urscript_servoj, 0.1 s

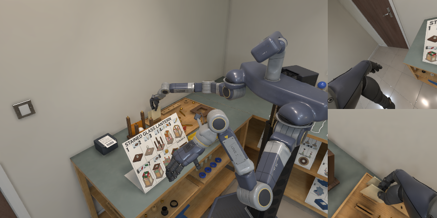R joints 82 72 -82 62 46 -59 43, 458 -679 132, 0 0 -100, 53 -85 0, 0, tips 15 39 124, 24 52 126, 6 53 125, -10 42 56, -21 41 51. L joints 28 69 -32 98 36 -115 25, 535 209 362, 0 0 -100, -100 0 0, 96, tips 15 12 123, 21 -106 124, 4 -106 125, -13 -107 122, -28 -104 102. Torso joints 579. Base. Camera 733 759 963, -20 -84 -49, -96 26 -4
servoj([1.4394, 1.2534, -1.4287, 1.0753, 0.7949, -1.0379, 0.7573]) # right
rq_move(255) # right
set_thumb([0.015, 0.039, 0.124]) # right
set_index([0.024, 0.052, 0.126]) # right
set_middle([0.006, 0.053, 0.125]) # right
set_ring([-0.010, 0.042, 0.056]) # right
set_little([-0.021, 0.041, 0.051]) # right
servoj([0.4849, 1.1994, -0.5527, 1.7113, 0.6240, -2.0133, 0.4319]) # left
rq_move(0) # left
set_thumb([0.015, 0.012, 0.123]) # left
set_index([0.021, -0.106, 0.124]) # left
set_middle([0.004, -0.106, 0.125]) # left
set_ring([-0.013, -0.107, 0.122]) # left
set_little([-0.028, -0.104, 0.102]) # left
set_torso([0.579])
set_base([0.000, 0.000, 0.0000])

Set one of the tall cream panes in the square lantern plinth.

servoj([1.4641, 1.3090, -1.3694, 1.1518, 0.9157, -1.0825, 0.5816]) # right
set_thumb([0.016, 0.050, 0.120]) # right
set_index([0.022, 0.045, 0.123]) # right
set_middle([0.006, 0.048, 0.123]) # right
set_ring([-0.010, 0.044, 0.056]) # right
set_base([0.000, 0.000, -0.0006])
